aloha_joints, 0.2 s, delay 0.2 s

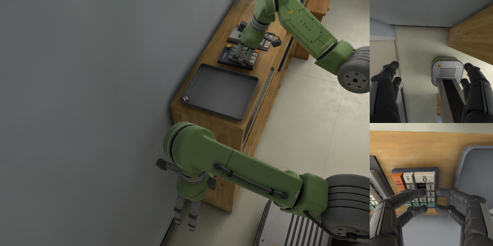R joints 16 -14 35 96 142 125 30, 489 -289 41, 31 1 -95, -3 100 0, 17, tips 18 -17 130, 18 16 131, -18 15 131, -18 -16 131. L joints 7 -32 71 74 118 150 -159, 419 242 63, 0 0 -100, 0 -100 0, 126, tips 18 74 147, 18 -74 147, -18 -74 147, -18 74 147. Torso joints 760. Base. Camera 284 452 749, 31 -48 -82, -90 -43 -9
[0.131, -0.550, 1.236, 1.297, 2.060, 2.621, -2.783, 1.00, 0.018, 0.074, 0.147, 0.018, -0.074, 0.147, -0.018, -0.074, 0.147, -0.018, 0.074, 0.147, 0.280, -0.240, 0.619, 1.677, 2.477, 2.182, 0.530, 0.13, 0.018, -0.017, 0.130, 0.018, 0.016, 0.131, -0.018, 0.015, 0.131, -0.018, -0.016, 0.131, 0.760, 0.000, 0.000, 0.000]

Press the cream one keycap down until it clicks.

[0.131, -0.550, 1.236, 1.297, 2.060, 2.621, -2.783, 1.00, 0.018, 0.074, 0.147, 0.018, -0.074, 0.147, -0.018, -0.074, 0.147, -0.018, 0.074, 0.147, 0.280, -0.238, 0.614, 1.675, 2.481, 2.176, 0.533, 0.05, 0.018, -0.011, 0.131, 0.018, 0.011, 0.131, -0.018, 0.010, 0.131, -0.018, -0.011, 0.131, 0.760, 0.000, 0.000, 0.000]
